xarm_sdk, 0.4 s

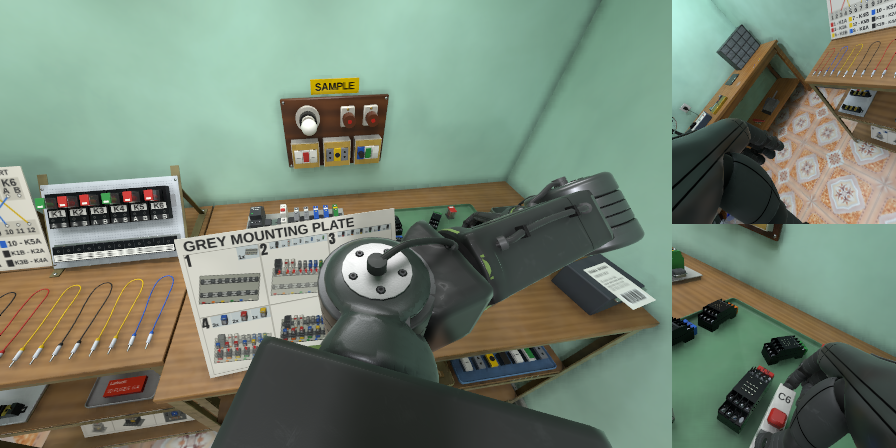R -160 -686 863, 32 16 -93, 44 -90 0, 26, tips 13 12 104, 12 63 105, 6 37 60, -8 34 53, -18 33 48. L 505 257 1162, 0 0 -100, -100 0 0, 81, tips 13 10 103, 18 -89 104, 3 -90 105, -11 -90 102, -24 -88 86. Base. Head -75 43. Camera 71 -81 1406, 19 -71 -68, -97 -26 0
right.set_servo_cartesian([-159.9, -685.7, 862.6, -179.9, -21.0, 26.0])
right.set_gripper_position(272)
right.move_thumb(12.5, 11.6, 104.4)
right.move_index(11.9, 63.3, 105.1)
right.move_middle(5.5, 36.5, 60.1)
right.move_ring(-7.9, 34.2, 53.4)
right.move_little(-18.1, 32.9, 48.3)
left.set_servo_cartesian([505.3, 256.9, 1161.9, 179.9, 0.0, -90.0])
left.set_gripper_position(850)
left.move_thumb(12.6, 10.4, 103.3)
left.move_index(17.7, -89.0, 104.3)
left.move_middle(3.4, -89.5, 105.2)
left.move_ring(-10.5, -90.1, 102.1)
left.move_little(-23.7, -87.9, 85.7)
base.move(0.0, 0.0, 0.0)
head.move(-75.0, 43.0)

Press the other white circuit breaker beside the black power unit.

right.set_servo_cartesian([-160.2, -685.8, 887.9, -179.9, -21.0, 26.0])
right.set_gripper_position(110)
right.move_thumb(14.5, 40.6, 97.4)
right.move_index(15.9, 37.2, 97.1)
right.move_middle(5.5, 36.5, 55.8)
right.move_ring(-8.9, 34.2, 50.3)
right.move_little(-17.2, 33.5, 45.8)
left.set_servo_cartesian([505.2, 257.1, 1161.9, 179.9, -0.1, -90.0])
base.move(-0.1, 0.0, 0.0)
